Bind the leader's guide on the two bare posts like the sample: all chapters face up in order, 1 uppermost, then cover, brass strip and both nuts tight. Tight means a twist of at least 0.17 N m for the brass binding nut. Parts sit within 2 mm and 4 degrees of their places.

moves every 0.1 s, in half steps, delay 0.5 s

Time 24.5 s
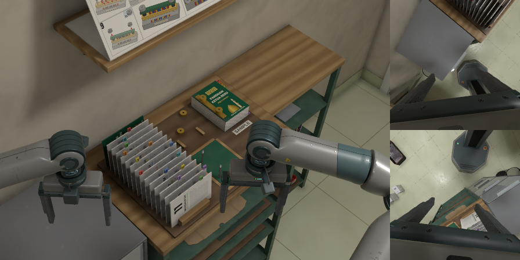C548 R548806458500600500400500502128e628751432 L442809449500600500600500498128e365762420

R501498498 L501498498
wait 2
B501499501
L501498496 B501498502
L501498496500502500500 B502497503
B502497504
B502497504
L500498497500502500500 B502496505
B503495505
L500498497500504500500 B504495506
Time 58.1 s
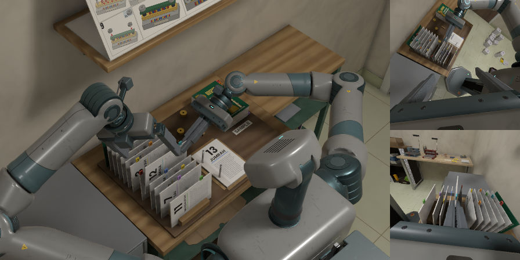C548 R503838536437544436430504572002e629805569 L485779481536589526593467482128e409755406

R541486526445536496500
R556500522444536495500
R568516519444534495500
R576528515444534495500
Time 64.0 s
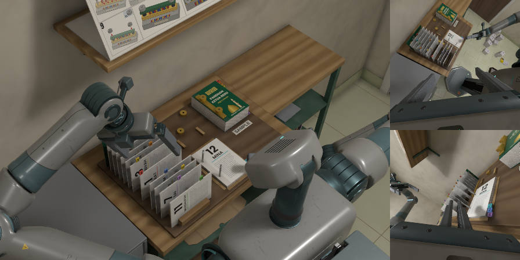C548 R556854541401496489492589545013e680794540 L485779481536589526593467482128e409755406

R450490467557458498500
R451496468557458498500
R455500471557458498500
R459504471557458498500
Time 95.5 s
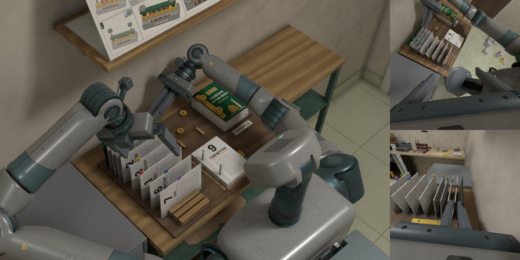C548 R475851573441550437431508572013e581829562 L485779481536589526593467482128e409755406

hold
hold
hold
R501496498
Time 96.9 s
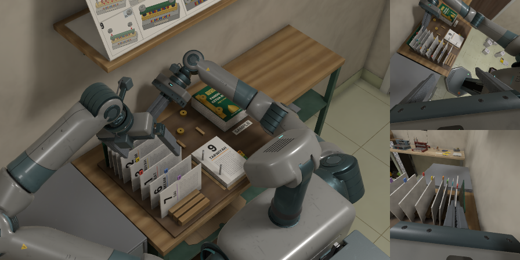C548 R472849568439550438430504572002e581832561 L485779481536589526593467482128e409755406

R532438514444534501500
R554460505440536497500e594572476
R582482492441536495500e626586463
R603500480441536495500
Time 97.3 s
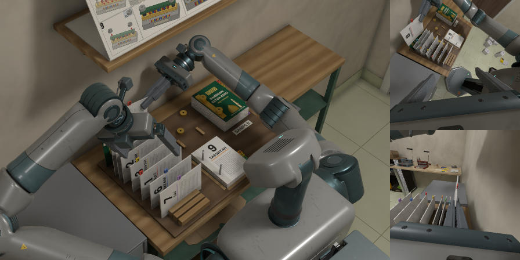C548 R471826570432532434431505572002e581828563 L485779481537589526593467482128e409755406

R620516471442536497500
R631530463442534497500
R630538461447532497500e687546416
R624542459451528495500
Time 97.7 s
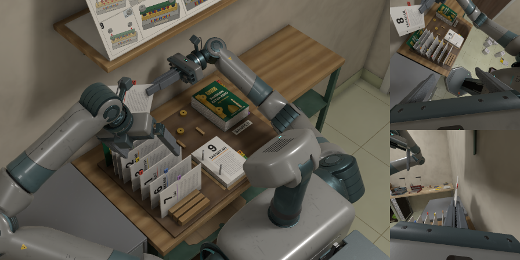C548 R477816572420512441446528579002e591834562 L485779481537589526593467482128e409755406

R616544460455526496500
R610548461458524496500
R606550463460524497500
R603552463461524498500
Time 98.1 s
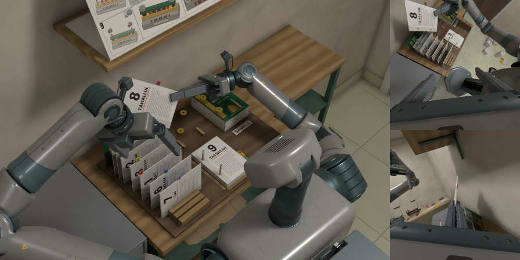C548 R497819568409497459465556575002e620849552 L485779481537589526593467482128e409755406

R602554462461524498500e605510379
R603560463458526496500e587528355
R606566463455528496500e576534334
R605572464451532495500e570522328
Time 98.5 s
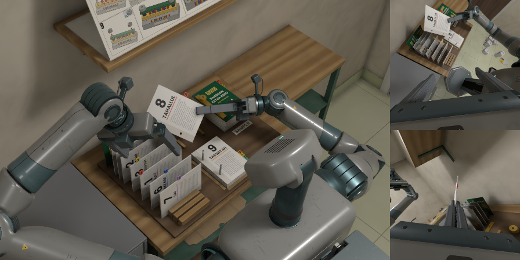C548 R517827562403491476478575562002e649852536 L485779481537589526593467482128e409755406

R599576465445534496500e570498338
R583576470444536495500
R564574478442538497500
R541562486452530497500
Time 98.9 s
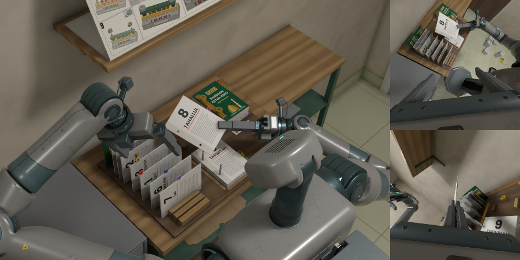C548 R534836556401490493488589545002e669853516 L485779481537589526593467482128e409755406

R522548491470518497500
R508532496
R501518498
R501508498
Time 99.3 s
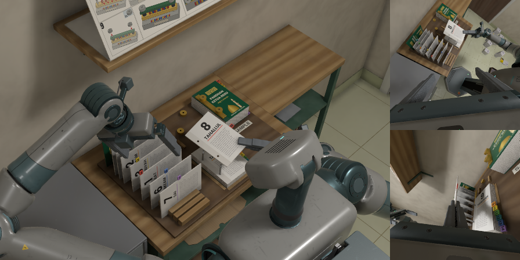C548 R550849551401494516497599516002e681853489 L485779481537589526593467482128e409755406

hold
hold
R500498497
hold
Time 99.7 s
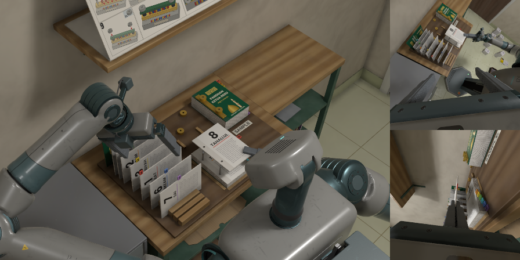C548 R554857550404500527500600499002e686850480 L485779481536589526593467482128e409755406

hold
R500502497502502501500
R500508497
R498518496
R498522496
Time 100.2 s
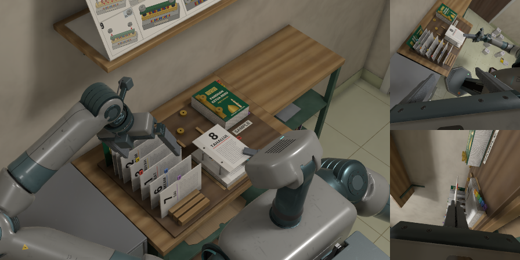C548 R554858550404500527500600499002e686850480 L485779481536589526593467482128e409755406

R500518497
hold
hold
hold
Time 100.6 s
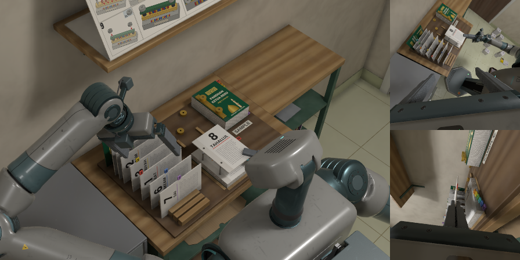C548 R554859550404499528499600500002e685851479 L485779481536589526593467482128e409755406

hold
hold
R501514498
R501528498
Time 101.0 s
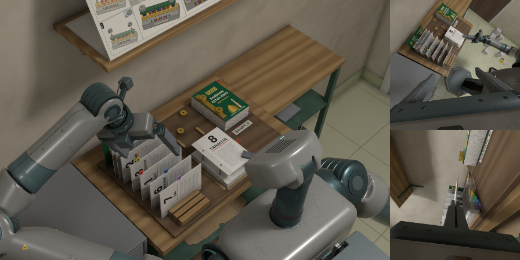C548 R554862550404499528499600500002e684854477 L485779481536589526593467482128e409755406

R500532500
R498524499500500500511
R501514498
hold
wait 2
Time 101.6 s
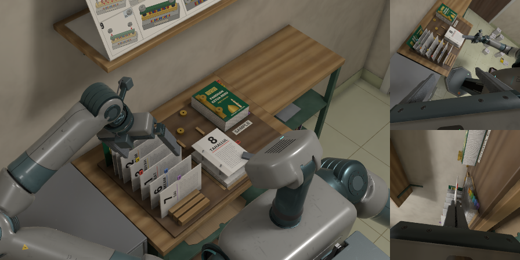C548 R554864550404500528499600500002e683855476 L485779481536589526593467482128e409755406

R500498497
R502498497
R518498493
R540498487
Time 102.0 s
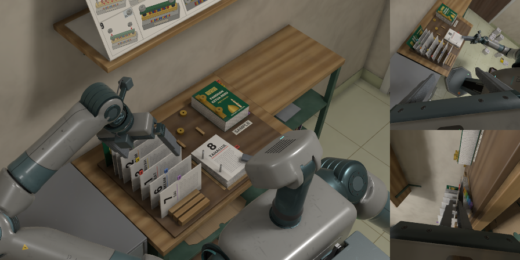C548 R554867550404499528499600500013e681857474 L485779481536589526593467482128e409755406

R559496482
R565488477504498501500
R541466479520486500500
R507444480536472499500
R476432485550462497500
R459432484554458498500
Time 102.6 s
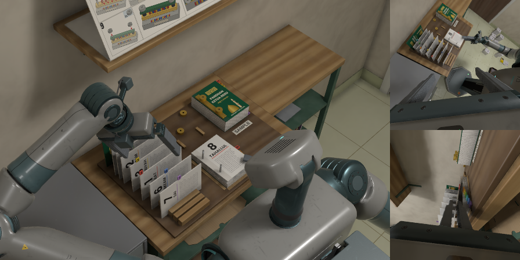C548 R556868549404500528500600500013e682857472 L485779481536589526593467482128e409755406

R452438484556458499500
R446444482556458499500
R442452481556458499500
R437458480556458499500
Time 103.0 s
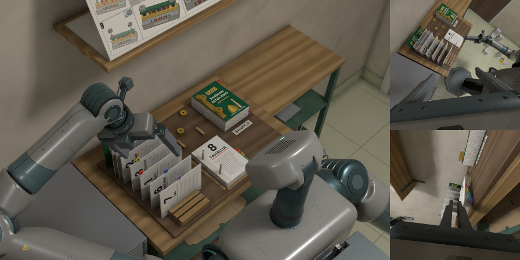C548 R564863546402498521499600508013e684854467 L485779480536589526593467482128e409755406

R434466480556458499500
R433472479557458498500
R433478479557456498500
R436482479557458498500
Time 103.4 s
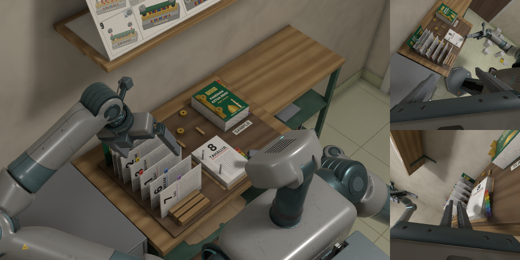C548 R556853544400496496494592538013e681855484 L485779481536589526593467482128e409755406

R437490480557458498500
R439494478557458498500
R442498481555458497500
R446502482555458497500
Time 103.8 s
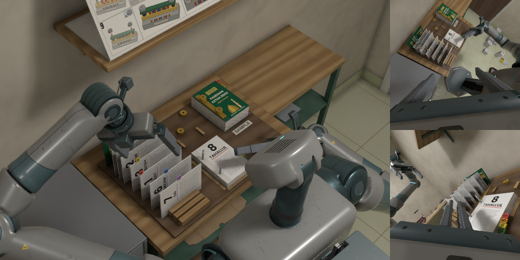C548 R545847541404501471482575563013e673856505 L485779481536589526593468482128e409755406

R452506481554458498500
R459510481556458499500
R467514480556458499500
R476516482554462498500
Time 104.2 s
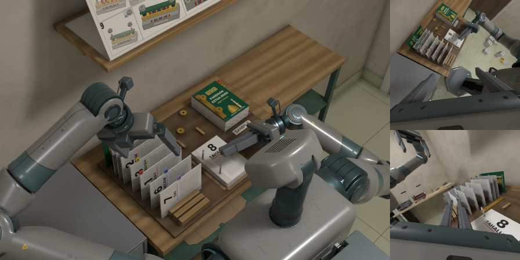C548 R534845537414515451464552578013e661853525 L485779481536589526593468482128e409755406

R485512486538472499500
hold
hold
hold
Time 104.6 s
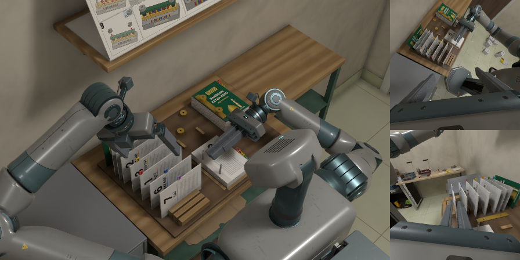C548 R525846534429534439445527579013e645851540 L485779481536589526593468482128e409755406

hold
hold
R483514477
R466528459503502500500
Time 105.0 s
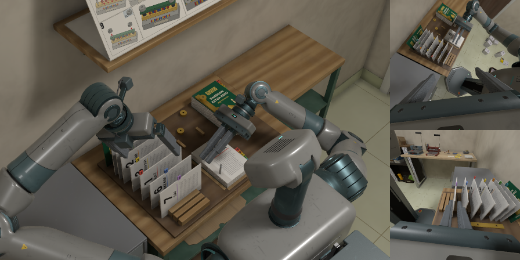C548 R522848532440549437431508572013e635848547 L485779481536589526593467482128e409755406

R459536449
R463530457
R476518472
R489508484500500500487
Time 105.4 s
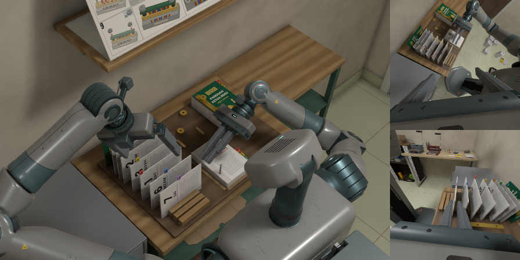C548 R522848532440550437431508572013e635848547 L485779481536589526593467482128e409755406

hold
hold
hold
R501498498
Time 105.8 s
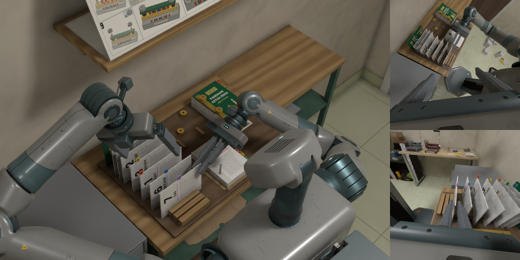C548 R515854525440550438431507572013e632852545 L485779481536589526593467482128e409755406

R502496497502500504500
R504488495504500505500
R504468495e496498505
R501442498502500504500
R499408502493500510500
R496380505485500516500
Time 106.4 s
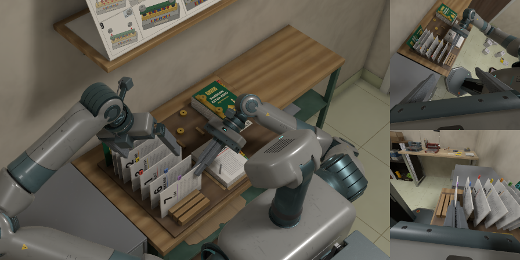C548 R515854524440551438431507572002e630853545 L485779481536589526593467482128e409755406

R498358509475502526500
R500352513470504530500
R501376521460514523500
R503410530453524512500
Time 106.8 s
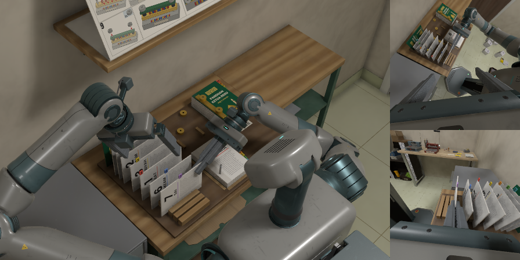C548 R515850523439550439431504572002e630853545 L485779481536589526593467482128e409755406

R508446536446532502500
R517468538444534498500
R531488536444536495500
R541504536444536495500e581532426
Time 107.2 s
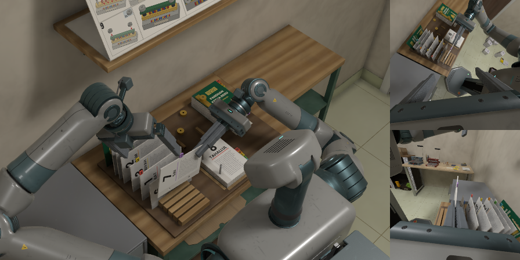C548 R514832525434539435431504572002e628850548 L485779481536589526593467482128e409755406

R552518534445536496500
R559528535445536496500
R563540533445534496500
R567550531444534495500
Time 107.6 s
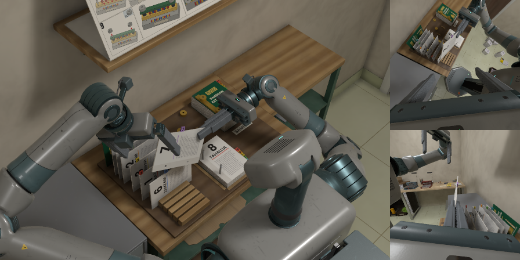C548 R515817531422514439443524579002e634852544 L485779481537589526593467482128e409755406

R570558530444534495500
R571564529445536496500
R572568527446536495500
R570572523446536495500
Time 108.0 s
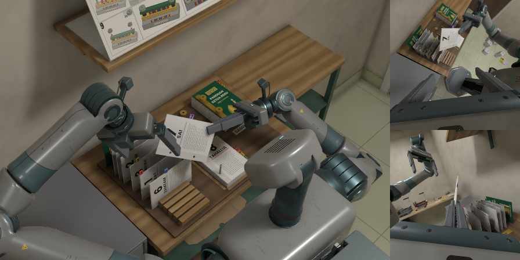C548 R523819537411499455461551577002e650857530 L485779481537589526593467482128e409755406

R567572521446534495500
R561572519445534496500
R554570515445534496500
R548568513444536495500
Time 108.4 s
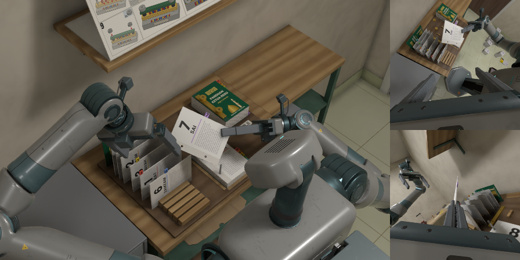C548 R535828543403491476477575562002e665860511 L485779481537589526593467482128e409755406

R536564509444536495500
R526558505448534496500
R516548502464524498500
R507536500481512498500
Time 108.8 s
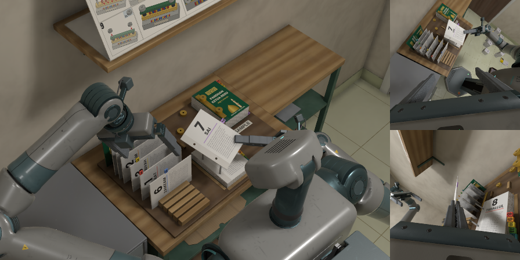C548 R546841547400490499491592538002e675860490 L485779481537589526593467482128e409755406

R503522500
hold
R500502497
R500500497
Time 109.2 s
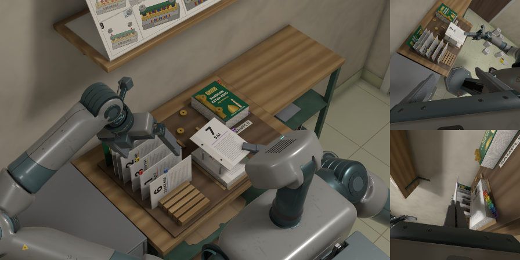C548 R553851550402496520498599512002e683854479 L485779481536589526593467482128e409755406

hold
hold
hold
R501504498501498498500
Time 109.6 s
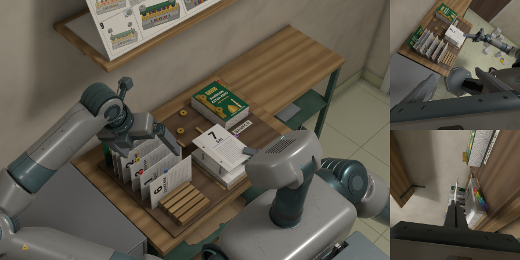C548 R554858550404500528499600499002e684853477 L485779481536589526593467482128e409755406

R502510501
R502518501
R500522500
R500518497
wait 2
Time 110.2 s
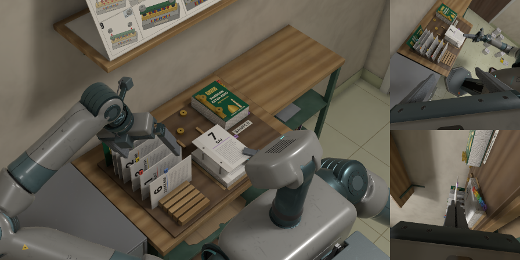C548 R554858550404500527500600500002e684854477 L485779481536589526593467482128e409755406

hold
hold
R501498498
hold
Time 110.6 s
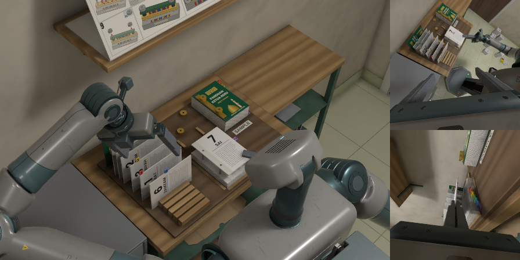C548 R554862550404500527500600500002e682856476 L485779481536589526593467482128e409755406

R503498500
hold
R503498500
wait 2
R501510498
R501522498
R501528498
R501524498501500498511
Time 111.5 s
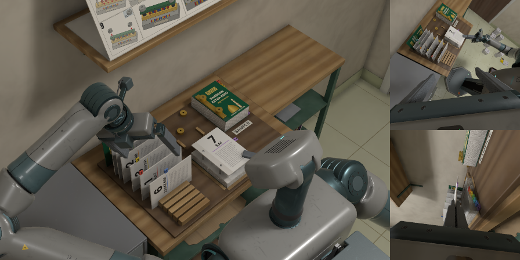C548 R554862550404500527500600500002e682856475 L485779481536589526593467482128e409755406

R503520500
hold
hold
hold
hold
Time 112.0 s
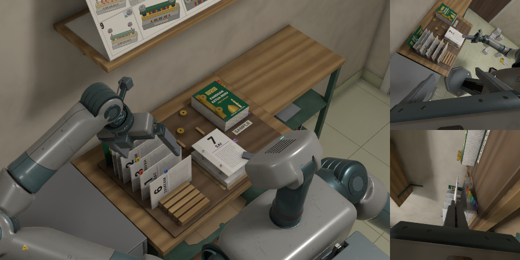C548 R554864550404498526498600499003e679859473 L485779481536589526593467482128e409755406

R502498497
R518498493
R538498489
R559494482
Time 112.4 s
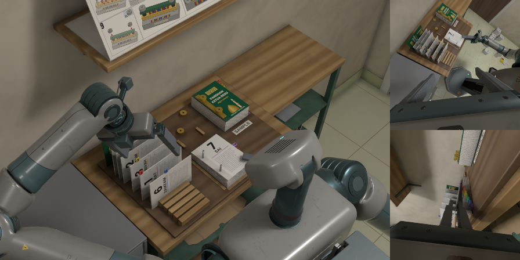C548 R554867551404500526500600500014e679859473 L485779481536589526593467482128e409755406

R567488478504498501500
R541466479519486502500
R506444482536474499500
R472430487548464499500
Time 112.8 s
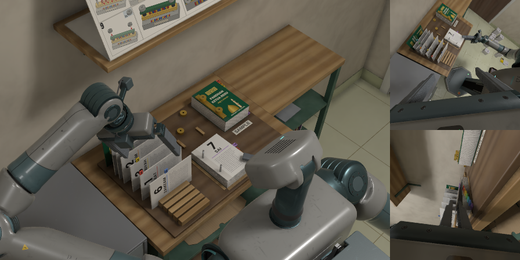C548 R555867550404501526501600500014e680859473 L485779481536589526593467482128e409755406

R456430489554458498500
R444438491556456499500
R437444490556456499500
R430452490556458499500
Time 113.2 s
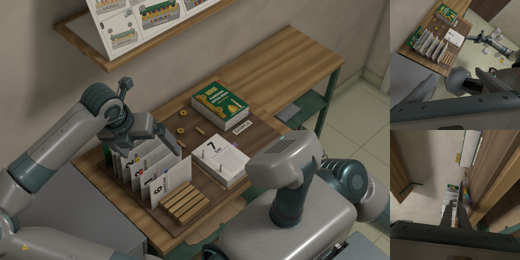C548 R564865547403500525501600503013e682856465 L485779480536589526593467482128e409755406

R426458489556458499500e443510635
R423466492556458499500
R420472492556458499500
R419478494556458499500
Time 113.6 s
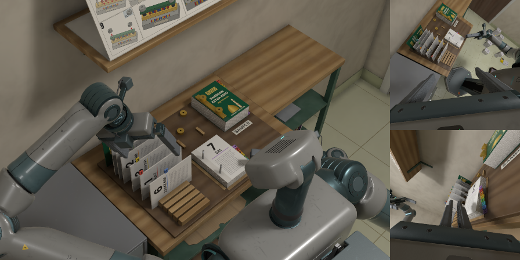C548 R558854546400497502497595532013e680858479 L485779481536589526593467482128e409756406

R420484492556458499500
R423490492554458498500
R425496493555460497500
R429500491557460498500
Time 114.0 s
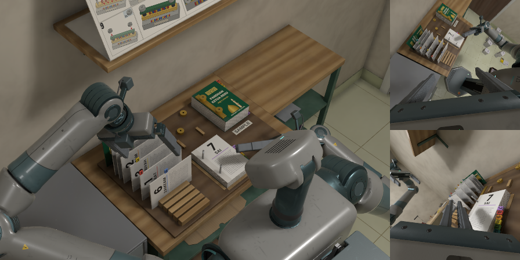C548 R546847544403500476486580558013e671860501 L485779481536589526593468482128e409755406

R433504492557458498500
R442508491557458498500
R450512490557458498500
R460516487556460499500
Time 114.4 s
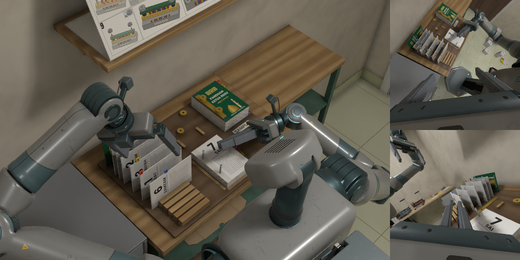C548 R534844544410509457471561574013e657858523 L485779481536589526593468482128e409755406

R470518487553462500500
R483514490537472498500
hold
hold
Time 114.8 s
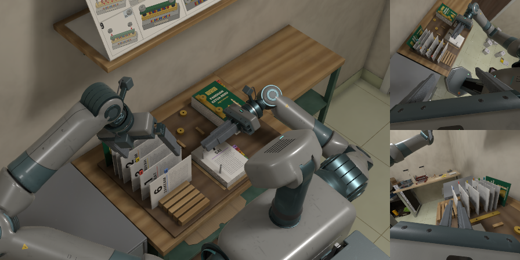C548 R520845542425529441449533580013e639854540 L485779481536589526593468482128e409755406

R501498498502500501500
hold
hold
hold
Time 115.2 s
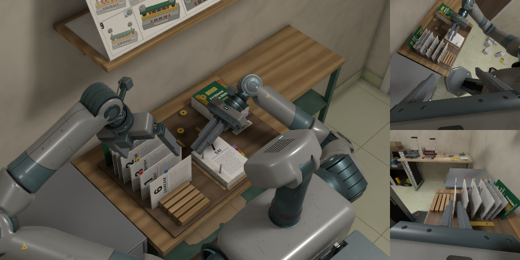C548 R515848541439548437432510573013e626850549 L485779481536589526593467482128e409755406

hold
hold
R500498497
hold
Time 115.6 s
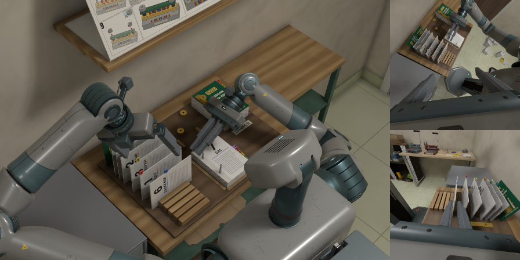C548 R514848540440550437431508572013e625849550 L485779481536589526593467482128e409755406

hold
R482514474
R465530456
R457538447
R462530454
R476518472502500501500
R489508484502500501486
hold
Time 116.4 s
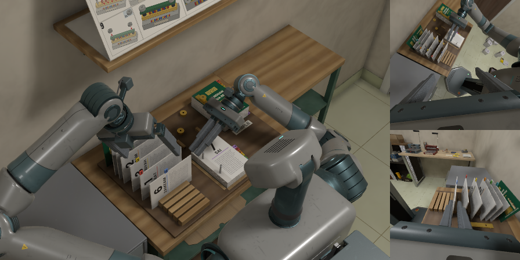C548 R513849539440550437431508572013e624850550 L485779481536589526593467482128e409755406

hold
R501498498
hold
R502496497503500502500
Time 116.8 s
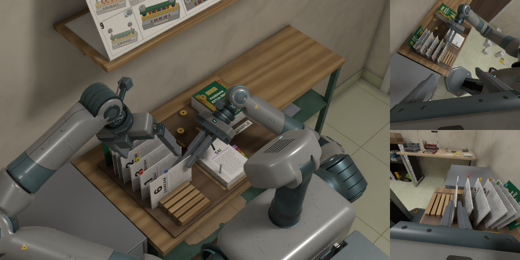C548 R507854532440550437431507572013e620854547 L485779481536589526593467482128e409755406

R504488495505500504500
R504468495505500504500
R501442498502500504500e486486515
R499408502493500510500e480484517
R496380505484500518500e477486517
R498358509475502526500e479490511
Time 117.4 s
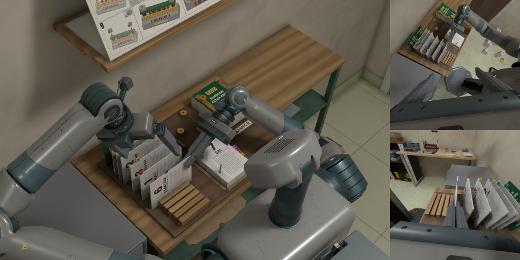C548 R507854532440550437431507572002e620855547 L485779481536589526593467482128e409755406

R500354513470504530500
R503376520460514523500
R504410528452524511500
R511444531446532502500
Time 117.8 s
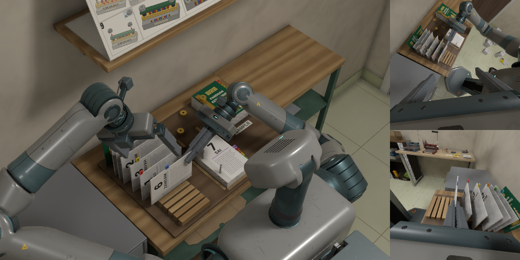C548 R507847532439549438431504572002e619853548 L485779481536589526593467482128e409755406

R523468533445534496500
R538486529445536496500
R552502527444536495500
R562516524444536495500
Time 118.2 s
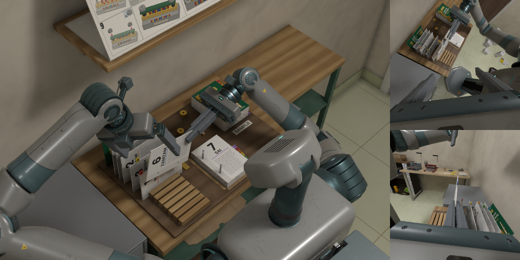C548 R506824534431529434432506573002e617851550 L485779481536589526593467482128e409755406

R570528523444534495500
R577540521446534495500
R581550519446534495500e603530385
R584558516446534495500
